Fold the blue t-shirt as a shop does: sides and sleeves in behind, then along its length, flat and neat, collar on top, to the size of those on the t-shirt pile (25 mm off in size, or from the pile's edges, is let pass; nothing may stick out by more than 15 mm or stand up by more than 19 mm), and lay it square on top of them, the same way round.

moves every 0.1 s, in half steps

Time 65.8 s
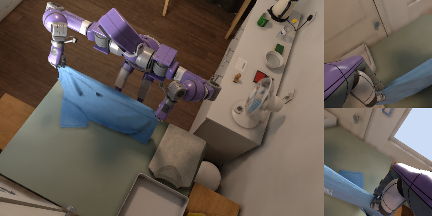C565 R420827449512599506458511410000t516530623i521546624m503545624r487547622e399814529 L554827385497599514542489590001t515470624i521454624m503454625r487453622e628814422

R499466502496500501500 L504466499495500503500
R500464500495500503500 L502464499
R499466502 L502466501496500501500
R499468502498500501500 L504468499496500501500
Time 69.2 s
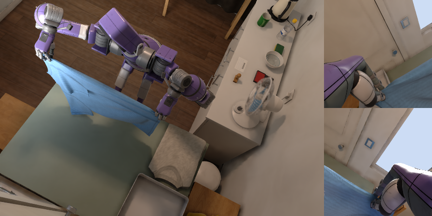C565 R412788433496598480459480411000t516530623i521546624m503545624r487547622e394804502 L547788368487598485541519589001t515470624i521454624m502454625r487453622e612803404

R485472469490500506500 L487474470489498503500
R487474470492500506500 L485474469489498503500
R485474469492502508500 L485474469489500503500
R485474469490502508500 L487474470489500503500
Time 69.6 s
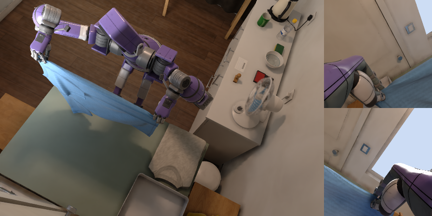C565 R409782426491596474459473413000t516530623i521546624m503545624r487547622e394802497 L544782361485596478540527588001t515470624i521454624m502454625r487453622e609801401

R485474469490500506500 L487474470489500503500
R487474472490500506500 L487474470489498503500e486488492
R487474472490500506500 L485474469489498503500e489488495
R485474469490500508500 L485474469489500501500
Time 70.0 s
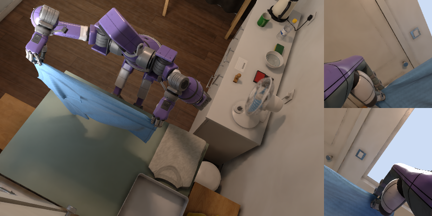C565 R406777419488594468461466415000t516530623i521546624m503545624r487547622e395800492 L541777355483594470539534586001t515470624i521454624m502454625r487453622e605799399

R485474469490502508500 L487474470489500503500
R485472469490502506500 L486474467489500503500
R485474469490500506500 L487476470489500503500
R485474469490500508500 L485474469489498503500
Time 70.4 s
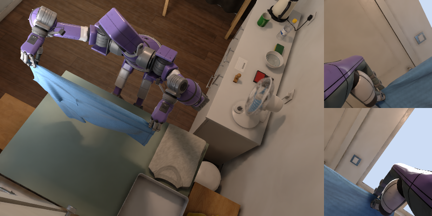C565 R403771412483591461462458418000t516531623i521546624m503545624r487547622e396799488 L538771348481591463538541583001t515469624i521454624m502454625r487453622e602797397

R485474469492500508500 L485474469489498503500
R487476472492500506500 L487476472489500503500
R492484481 L492484481
hold
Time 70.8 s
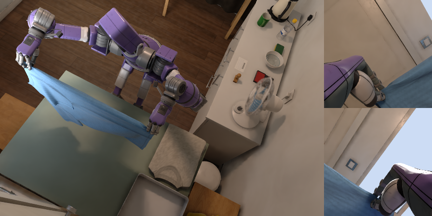C565 R400767407480588458463453419000t516531623i521546624m503545624r487547622e397797485 L536767343480589458537546580001t515469624i521453624m502454625r487453622e598796396

hold
hold
hold
hold
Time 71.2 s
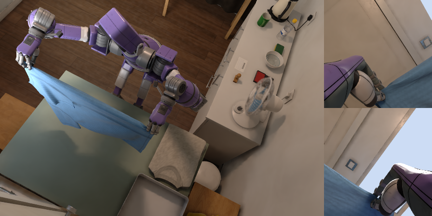C565 R400767408480588457463453420000t516531623i521546624m503545624r487547622e397797485 L536767343480588458537547580001t515469624i521453624m502454625r487453622e598796396

hold
hold
hold
hold
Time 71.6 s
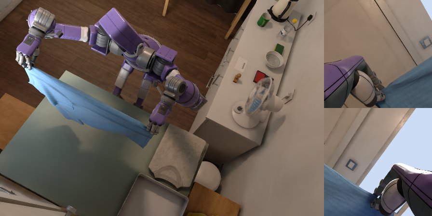C565 R400767408480588457463453420000t516531623i521546624m503545624r487547622e397797485 L536767343480588458537547580001t515469624i521453624m502454625r487453622e599796396

hold
hold
hold
hold
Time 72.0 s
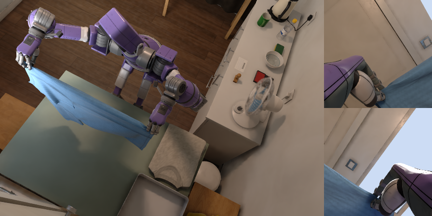C565 R400767408480588457463453420000t516531623i521546624m503545624r487547622e397797485 L536767343480588458537547580001t515469624i521453624m502454625r487453622e599796396

hold
hold
hold
hold
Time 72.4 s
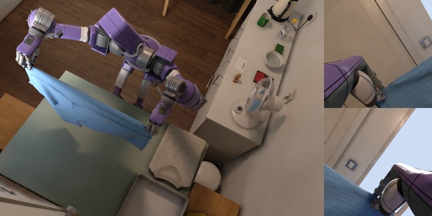C565 R400767408480588457463453420000t516531623i521546624m503545624r487547622e397797485 L536767343480588458537547580001t515469624i521453624m502454625r487453622e599796396

hold
hold
hold
hold
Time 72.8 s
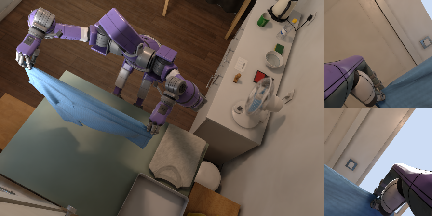C565 R400767408480588457463453420000t516531623i521546624m503545624r487547622e397797485 L536767343480588458537547580001t515469624i521453624m502454625r487453622e599796396

hold
hold
hold
hold
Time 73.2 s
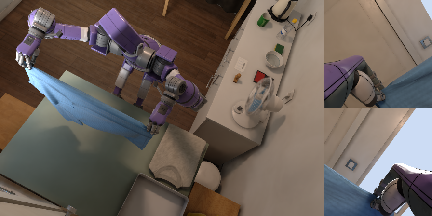C565 R400767408480588457463453420000t516531623i521546624m503545624r487547622e397797485 L536767343480588458537547580001t515469624i521453624m502454625r487453622e599796396

hold
hold
hold
hold
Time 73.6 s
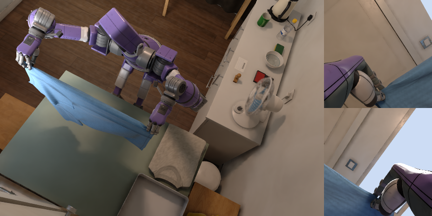C565 R400767408480588457463453420000t516531623i521546624m503545624r487547622e397797485 L536767343480588458537547580001t515469624i521453624m502454625r487453622e599796396

hold
hold
hold
hold
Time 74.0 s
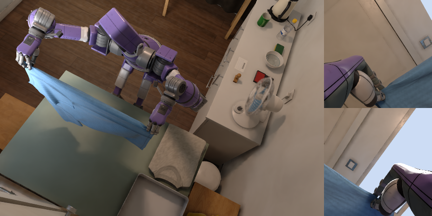C565 R400767408480588457463453420000t516531623i521546624m503545624r487547622e397797485 L536767343480588458537547580001t515469624i521453624m502454625r487453622e599796396

hold
hold
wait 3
R498498499504502499500 L501498498505498497500
R498498499509500496500 L501498498510500494500
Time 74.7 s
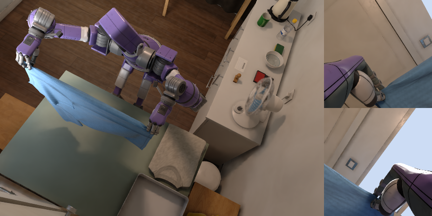C565 R400767408481589459463455419000t516531623i521546624m503545624r487547622e397797484 L536767343481590460537544582001t515469624i521453624m502454625r487453622e598795395

R499498498514500493500 L499498498514500493500
R499500498517500492500 L499498498517500492500
R499500498519500492500 L499498498517500492500
R499498498519500492500 L499498498517500492500
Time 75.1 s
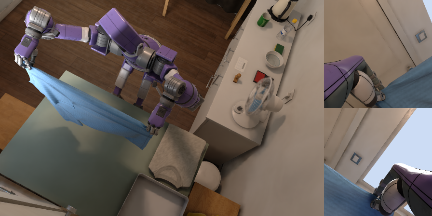C565 R400767407486595471461468414000t516530623i521546624m503545624r487547622e400792480 L536767343486595471540532586001t515470624i521454624m502454625r487453622e593791394

R499498498517500492500 L501500498517500492500
R500498500512500495500 L501500498512500493500
R500500500507500498500 L500498500507500496500
hold
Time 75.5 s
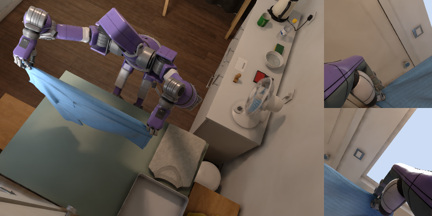C565 R400767407490597478460476412000t516530623i521546624m503545624r487547622e402789477 L536767343490597479541524588001t515470624i521454624m502454625r487453622e589788394

hold
hold
hold
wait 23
R491500485496500501500 L494502482495500503500
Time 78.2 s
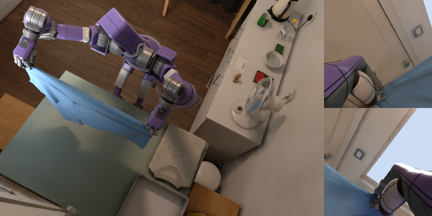C565 R400767407489597477460475412000t516530623i521546624m503545624r487547622e402789477 L536767343489597478541524588001t515470624i521454624m502454625r487453622e588787394

R484502467491500504500 L486504465490500506500
R478506451486500507500 L478506451486500507500
R471506443483500508500 L473506443481500508500e494512490
R469506438481500510500 L471506437481500508500e494512492
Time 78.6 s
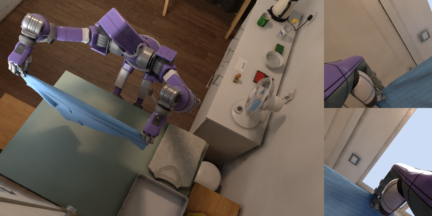C565 R395768396485593468461465415000t516531623i521546624m503545624r487547622e401792475 L531768332485594468539535585001t515469624i521454624m502454625r487453622e587790392

R466508431479500509500 L471506430479498509500
R465508427479500511500 L468510425479498511500
R464508424477500510500 L466510423477500510500
R466508425477500510500 L466508425477500510500
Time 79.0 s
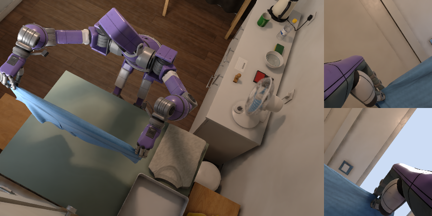C565 R388769381479586454464449422000t516531623i521547624m503545624r487547622e401796471 L524770316479587455536550579001t515469624i521453624m502453625r487453622e584794389

R465508427477500510500 L467508427477500510500
R468508434479502511500 L470508432479500511500
R470508439481502510500 L472506439481500510500
R474506448483500508500 L476504448483498508500
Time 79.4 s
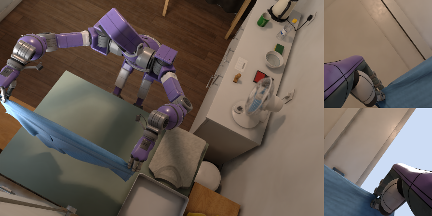C565 R382770368474579444467438429000t516531623i521547624m503545624r487547622e402800466 L518771303474579445533561572001t515469624i521453624m502453625r487453622e579798386

R481506462488500505500 L481506460486498505500
R494518490498500501500 L497518489496500501500e510508501
R507528514504500499500 L509530515504500499500e526512503
R513534528509500496500 L515534529509500496500e533516507
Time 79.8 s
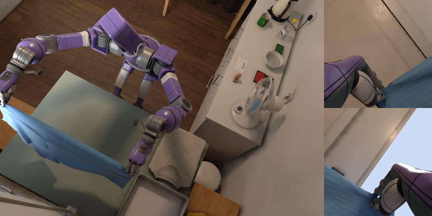C565 R381775365473577442468436430000t516531623i521547624m503545624r487547622e402803465 L516775300473577442532564570001t515469624i521453624m502453626r487453622e579800385

R512536532510500494500 L515536531512500495500
R511538530510500494500 L515536529512500495500
R513538528512500495500 L513538530512500495500
R515538531512500495500 L515538531512500495500
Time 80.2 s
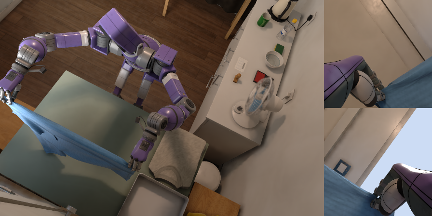C565 R384783371476582448466442426000t516531623i521547624m503545624r487547622e399806471 L519783307476582448534557575001t515469624i521453624m502453625r487453622e585803387

R513536530512500495500 L517538531512500495500
R513538530512500495500 L515538531512500495500
R513538530512500495500 L513538528512500495500
R513538530512500495500 L515536529512500495500
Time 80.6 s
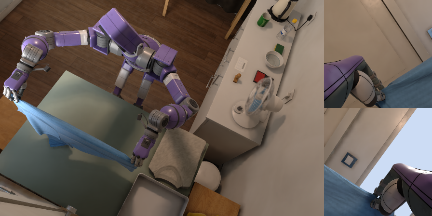C565 R387791378478586454464449422000t516531623i521547624m503545624r487547622e397809476 L522791313479587455536550579001t515469624i521453624m502453625r487453622e590806388

R513536528512500495500 L515536529512500495500
R511536530512500495500 L515538529512500495500
R511536528512500495500 L513538528512500495500
R511538528512500493500 L513536528512500495500
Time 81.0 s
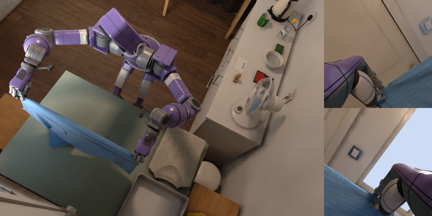C565 R389799384482590461462457418000t516531623i521547624m503545624r487547622e395811481 L525799319482591462537542583001t515469624i521453624m502453625r487453622e595809390

R513540528512500495500 L515538531512500495500
R513538530512500495500 L515536529512500495500e525502515
R513534530512500495500 L515536529512500495500e525502515
R514528533510498494500 L516528533512502495500
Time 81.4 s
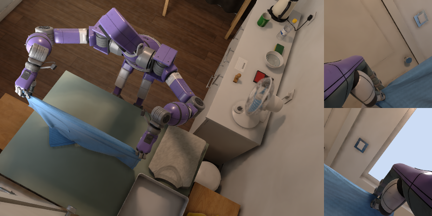C565 R392807390485594469461465415000t516531623i521547624m503545624r487547622e394813485 L528807326485594469539534586001t515469624i521453624m502454625r487453622e600810393

R516522535510498494500 L516522535509502496500
R517518539510500494500 L519516538509500496500
R519516540510500494500 L519516538511500497500
R519516540510500494500 L519516538511500497500
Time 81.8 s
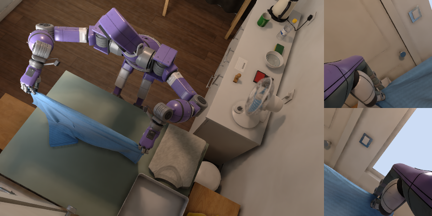C565 R396811399489596474460472413000t516531623i521547624m503545624r487547622e393814491 L532811334487596476540528587001t515469624i521454624m502454625r487453622e604811396

R517516538510500494500 L517518538511500497500
R515518537510500494500 L519518538511500497500
R515518537510500494500 L517516538511500497500
R517518538510500494500 L519516538511500497500
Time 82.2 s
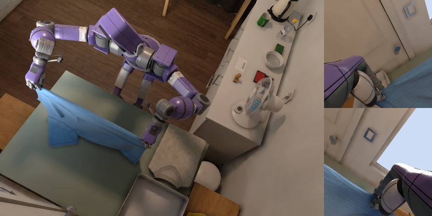C565 R400815407493598481459479411000t516531623i521546624m503545624r487547622e393815496 L535815342489598483540520589001t515469624i521454624m502454625r487453622e608812399

R517516538510500494500 L517516538509502496500
R517516538510498494500 L519516538509502496500
R517516538508498494500 L518516536511500497500
R517516538508500494500 L518518536511500497500
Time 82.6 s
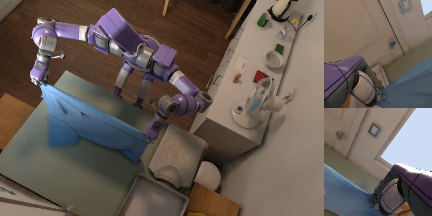C565 R404818415497599487459486410000t516531623i521546624m503545624r487547622e393815501 L539818350492599490541513590001t515469624i521454624m502454625r487453622e612813402

R517518539510500494500 L517518538511500497500
R517518538510500494500 L519518538509500496500
R517518538510500494500 L519516538509500496500
R517516538508500494500 L519516538509500496500
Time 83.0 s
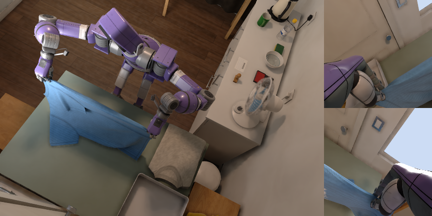C565 R407822423501600493458494409000t516531623i521546624m503545624r487547622e393815507 L543822359494600496541506591001t515469624i521454624m502454625r487453622e616814406

R517514539508500494500 L519516538509500496500
R517514539507500496500 L519514538509500498500
R517516539507500496500 L519514538508500500500
R517516539505500495500 L519514538508500500500
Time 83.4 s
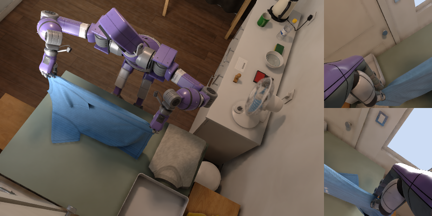C565 R411825431504600498458499409000t516531623i521546624m503545624r487547622e394815514 L547825367495600502541501591001t515469624i521454624m502454625r487453622e621814411

R517514539506500493500 L517514539509500498500
R519514540508500494500 L519516540509500498500
R519514540508500494500 L519516538509500498500
R519516540505500495500 L519516538509500498500
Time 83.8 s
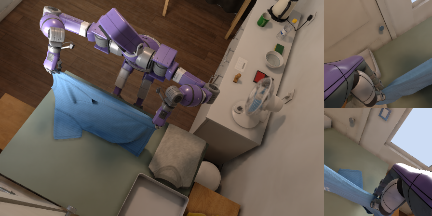C565 R415829440508600502458505410000t516531623i521546624m503545624r487547622e396815522 L551829375496600508541495591001t515470624i521454624m502454625r487453622e625815417

R517516538505500495500 L519514540509500498500
R517516539508498494500 L519514540509500498500
R515514537508498494500 L518514536509500498500
R510508523 L513508522
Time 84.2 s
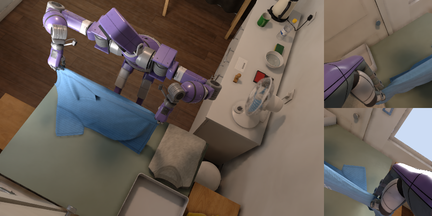C565 R419832448511599506458511410000t516531623i521546624m503545624r487547622e399814530 L554832383497599513541489591001t515470624i521454624m502454625r487453622e628815424

hold
R500500500 L500500500
hold
L500500500
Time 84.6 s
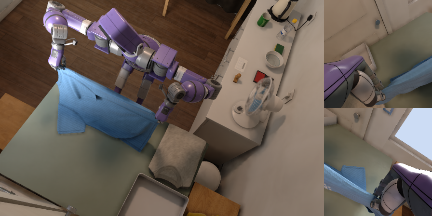C565 R419832448512599506459511410000t516531623i521546624m503545624r487547622e400814531 L554832384497599513541489591001t515470624i521454624m502454625r487453622e629815425

hold
hold
R505504512502500499500 L506504510502500501500
R512510526503500497500 L514510526506500500500
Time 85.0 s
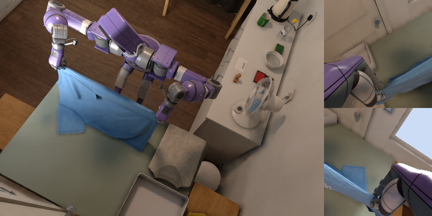C565 R420833450512599507459512410000t516531623i521546624m503545624r487547622e400814532 L555833385497599514541488590001t515470624i521454624m502454625r487453622e629815425

R511510528503500497500 L514510526
L507504514
hold
R499500498 L499500498
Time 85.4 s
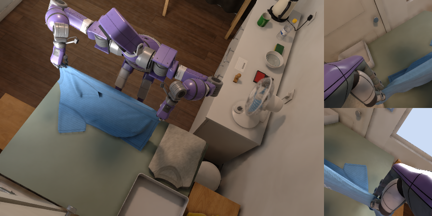C565 R421834452514599508459513410000t516531623i521546624m503545624r487547622e402814536 L556834388497599516541486590001t515470624i521454624m502454625r487453622e631815429

hold
hold
hold
hold
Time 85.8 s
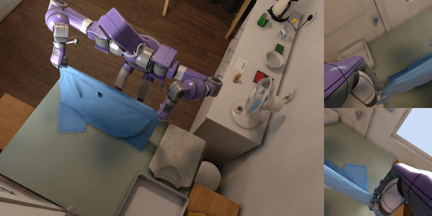C565 R421833452514599508459513410000t516531623i521546624m503545624r487547622e402814536 L556834388497599516541486590001t515470624i521454624m502454625r487453622e631815429

hold
hold
hold
hold
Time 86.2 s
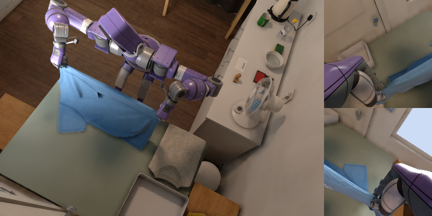C565 R421834452514599508459513410000t516531623i521546624m503545624r487547622e402814536 L556834388497599516541486590001t515470624i521454624m502454625r487453622e631815429

hold
hold
hold
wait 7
R493498486 L493500486
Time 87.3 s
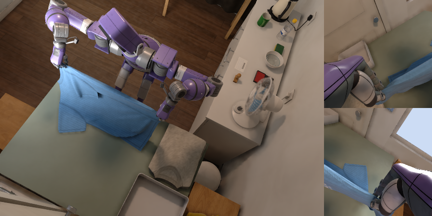C565 R421834452514599508459513410000t516531623i521546624m503545624r487547622e402814536 L556834388497599516541486590001t515470624i521454624m502454625r487453622e631815429

R487498472501500502500 L487498472501500498500
R483500462 L482498464
R481500462 L482498464
R482498464 L484498467499502498500
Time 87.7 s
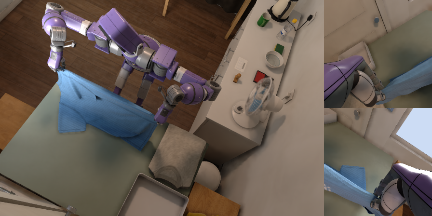C565 R418833445513599509459514410000t516531623i521546624m503545624r487547622e398815527 L553833381498599516541486590001t515470624i521454624m502454625r487453622e627815421

R484498467501500502500 L484500467
R484510467 L484512467
R486524467502500501500 L485524469501500498500
R487532470504500501500 L485530471503500497500
